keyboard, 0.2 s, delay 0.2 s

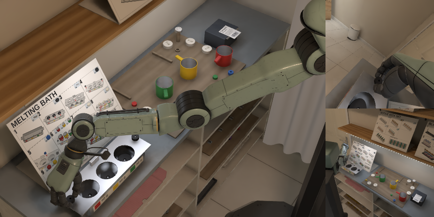R -304 1337 868, 0 100 0, -60 0 -80, 19, tips 20 35 148, 31 74 150, 8 74 150, -14 52 67. Base. Camera 1422, 0 72 69, 100 0 0

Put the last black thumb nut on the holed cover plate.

> f4 x15
